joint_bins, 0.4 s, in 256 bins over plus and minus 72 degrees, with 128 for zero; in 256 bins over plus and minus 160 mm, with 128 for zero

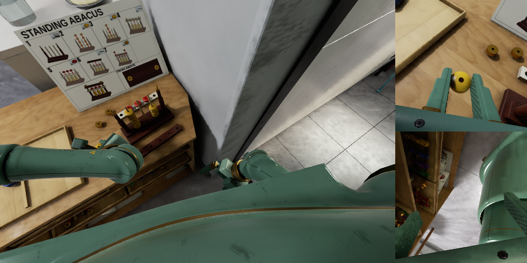R joints -15 29 -27 115 60 -70 85, 238 -107 676, 9 56 -82, -63 -61 -48, 110. L joints 71 34 -115 120 79 -153 25, 413 247 814, 59 57 -58, 69 -72 0, 26. Torso joints 308. Camera 139 -16 1323, 44 -11 -89, -25 -97 0

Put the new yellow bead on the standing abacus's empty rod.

128 128 128 128 128 128 128 255 162 98 109 137 163 131 148 53 128
